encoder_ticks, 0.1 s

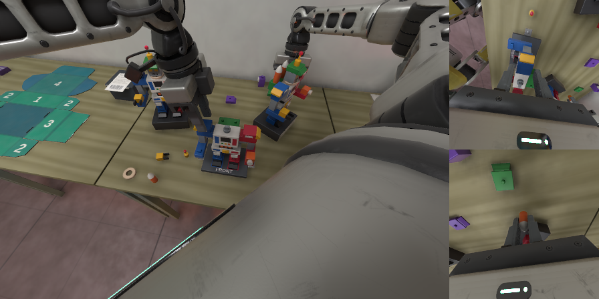R joints 98 76 -115 70 -75 84 37, 386 -532 74, -14 15 -98, -72 -70 0, 16. L joints 102 -8 -94 82 -69 79 131, 333 -152 186, -14 -13 -98, 69 -72 0, 39. Torso joints 372. Base. Head -36 57. Camera 97 -41 451, 44 -32 -84, -59 -81 0
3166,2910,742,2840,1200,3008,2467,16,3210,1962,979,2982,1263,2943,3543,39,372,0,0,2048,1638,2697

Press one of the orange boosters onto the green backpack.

3185,2893,760,2898,1192,3025,2546,0,3244,1988,979,3017,1258,2979,3510,54,372,0,0,2048,1639,2697
